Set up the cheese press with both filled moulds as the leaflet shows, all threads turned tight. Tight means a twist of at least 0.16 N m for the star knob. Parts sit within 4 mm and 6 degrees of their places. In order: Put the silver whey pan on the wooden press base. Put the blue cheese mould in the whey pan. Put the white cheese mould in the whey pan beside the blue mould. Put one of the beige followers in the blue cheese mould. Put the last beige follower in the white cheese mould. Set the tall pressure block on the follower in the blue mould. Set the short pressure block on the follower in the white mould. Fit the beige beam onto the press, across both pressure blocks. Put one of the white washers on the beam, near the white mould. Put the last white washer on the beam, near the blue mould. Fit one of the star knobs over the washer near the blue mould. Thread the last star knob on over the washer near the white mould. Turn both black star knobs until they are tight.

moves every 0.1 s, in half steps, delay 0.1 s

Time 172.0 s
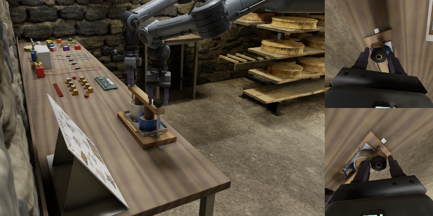C525 R467619584500600500494500600053e527513605 L500620518500600500401500484053e538528460

R500500502500402500500 L500500500500398500500e498496498
R500500500498402500500 L498500500500398500500e500498498
R500500498500402500500 L500500500500398500500e500498500
R500500500500414500500 L502500500500410500500
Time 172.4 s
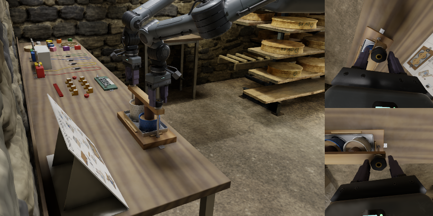C525 R467619584500600500426500568053e526508605 L500620518500600500442500419053e538527460

R500500500500434500500 L500500500500432500500e504506498
R500500502500458500500e500502500 L500502500500456500500
hold
R500500500500498500500
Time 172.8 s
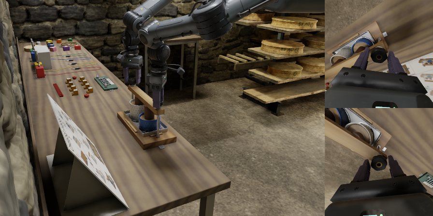C525 R467619584500600500405500530053e526507605 L500620518500600500483500401053e539528460

L500500500500500500500
hold
hold
R500500500500500500485 L500500500500500500485
hold
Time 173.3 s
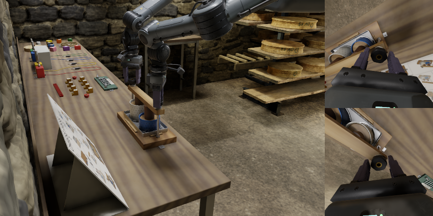C525 R467619584500600500405500530053e526507605 L500620518500600500484500401053e539528460

hold
hold
hold
hold
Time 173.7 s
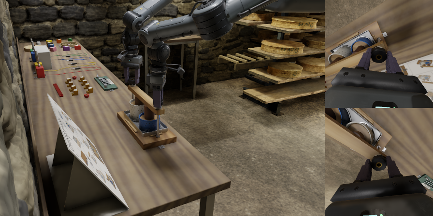C525 R467619584500600500405500530043e526507605 L500620517500600500484500401042e539528460

hold
hold
R500500500500512500500 L500500502500512500500
R500500500500532500500 L500500502500534500500
R500500500500556500500 L500500502500558500500
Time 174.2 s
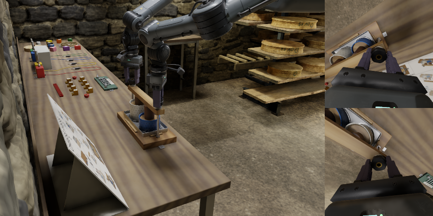C525 R467619584500600500407500537042e526508605 L500620517500600500476500403042e539528460

R500500500500580500500 L500500502500582500500
R500500500500594500500 L500500502500598500500
R500500500500598500500 L500500502500602500500
R500500500500598500500 L500500502500602500500e486472502
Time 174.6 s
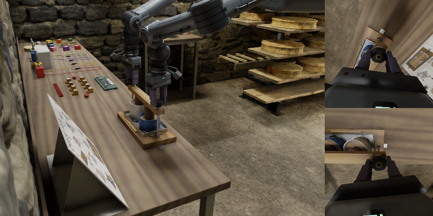C525 R467619584500600500447500585042e527511605 L500620517500600500422500437042e537525460

R500500500500598500500 L500500502500602500500
R500500500500598500500 L500500502500602500500
R500500500500598500500 L500500502500602500500
R500500500500598500500 L500500502500602500500
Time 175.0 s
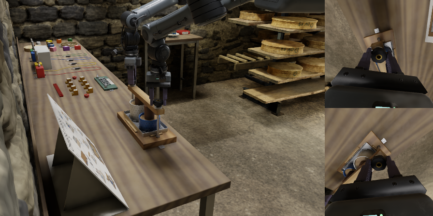C525 R467619584500600500520500598042e528515605 L500620517500600500401500511042e534519461

R500500500500598500500 L500500502500602500500e488468512
R500500500500598500500 L500500502500602500500
R500500500500598500500 L500500502500602500500
R500500500500598500500 L500500502500600500500
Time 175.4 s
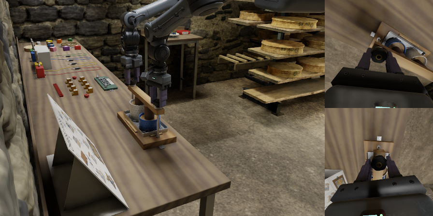C525 R467619584500600500582500557042e529519605 L500620518500600500438500578042e532512463

R500500498500598500500 L500500502500600500500
R500500498500598500500 L500500500500602500500e490464520
R500500498500598500500 L500500500500602500500
R500500498500598500500 L500500500500602500500
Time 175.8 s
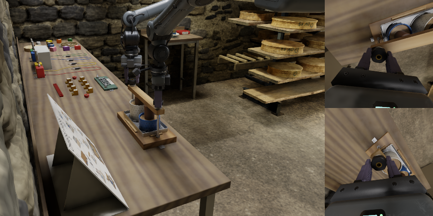C525 R467619584500600500597500476042e531522605 L500620518500600500520500598042e529504467

R500500500500598500500 L500500500500602500500e496484512
R500500500500598500500 L500500500500602500500e498500504
R500500500500598500500 L500500500500602500500e500500500
R498500500500598500500 L500500500500602500500e500496502
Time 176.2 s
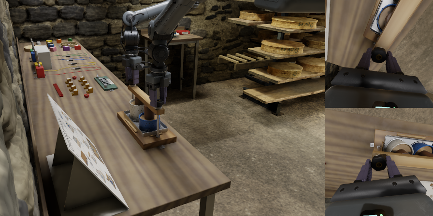C525 R467619584500600500562500421042e532524605 L500620518500600500578500563042e529502469

R498500500500598500500 L500500500500602500500e500500500
R498500500500598500500 L500500500500602500500e500500500
R498500500500600500500 L500500500500602500500e500502500
R498500500500600500500 L500500500500602500500e500494502
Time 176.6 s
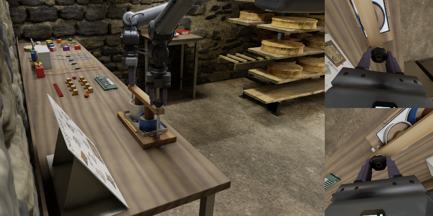C525 R467620584500600500481500402042e533527605 L500620518500600500598500479042e529502469

R498500500500598500500 L500500502500602500500
R498500500500586500500 L500500500500592500500
R498500500500566500500 L500500500500570500500
R500500500502542500500 L500500500500542500500
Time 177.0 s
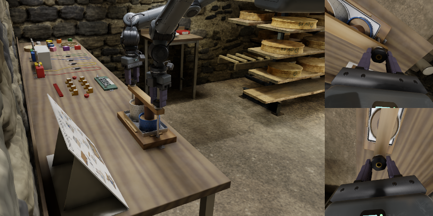C525 R467620584500600500430500429042e535529605 L500620518500600500567500426042e529498472

R500500500502518500500 L500500500500518500500
R500500500500504500500
hold
hold
R500500500500500500511 L500500500500500500511
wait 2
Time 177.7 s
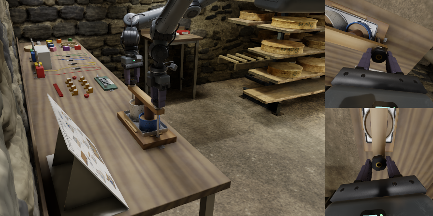C525 R467620584500600500421500439042e535530605 L500620518500600500557500418042e528497473

hold
hold
hold
R500500500500488500500 L500500500500488500500
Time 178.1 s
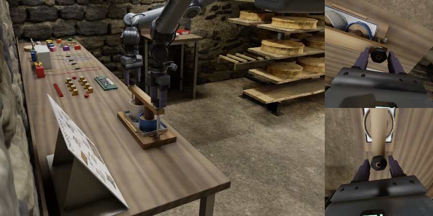C525 R467620584500600500421500439053e535530605 L500620518500600500557500418053e528497473

R500500500500466500500 L500498500500466500500
R500500502500440500500 L500500500500440500500
R500500502500416500500 L500500500500416500500
R500500500500400500500 L500500500500402500500
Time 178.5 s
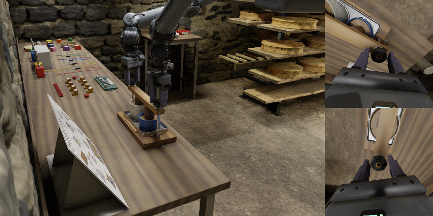C525 R467620584500600500446500416053e534529606 L500620518500600500581500442053e529500470

R498500500500396500500 L498500500500398502500
R500500500500396500500 L500500500500396502500
R500500500500396500500 L502500500500396500500
R500500500500396500500 L500500500500398500500
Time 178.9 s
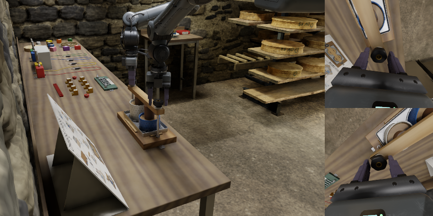C525 R467620584500600500513500401053e533527606 L500620518500600500600500507053e530506466

R500500500500396500500 L498502500500398500500
R500498500500396500500e490482500 L500502500500396500500
R500498500500396500500 L500500500500396500500
R500500500500396500500 L498500500500398500500
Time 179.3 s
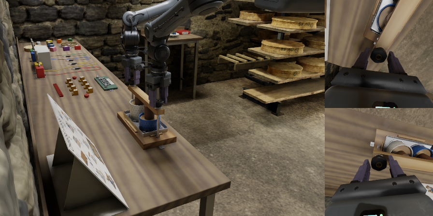C525 R467620584500600500580500441053e532524605 L500620518500600500564500577053e532513463

R500502500500396500500 L500500502500398500500
R500500498500396500500 L502500502500396500500
R500500500500396500500 L500500498500396500500
R500500500500396500500 L500500498500398500500
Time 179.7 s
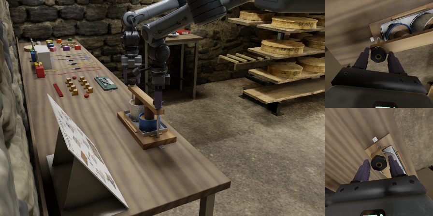C525 R467620584500600500599500517053e530521605 L500620518500600500490500599053e534519461

R500500500500396500500 L500500500500398500500
R500498500500396500500 L500500502500398500500
R500498500500396500500 L500500500498396500500
R500500500500396500500 L500500500500396500500
